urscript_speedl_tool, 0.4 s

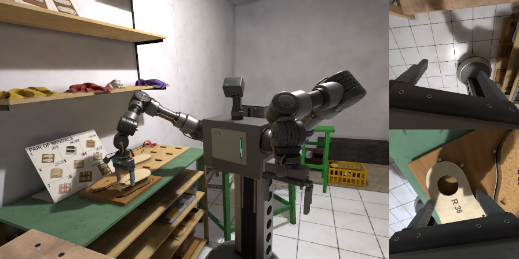R -369 498 1122, -1 100 0, -83 0 56, 92. L 248 377 647, 0 100 0, -72 0 69, 110. Base. Camera 568, -1 22 98, 100 5 0

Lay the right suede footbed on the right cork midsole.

speedl(in_tool([0.002, 0.000, 0.002, 0.00, 0.00, 0.00]), a=5) # right
rq_move(66) # right
speedl(in_tool([0.000, 0.000, 0.000, 0.00, 0.00, 0.00]), a=5) # left
rq_move(0) # left
set_base([0.000, 0.000, 0.000])
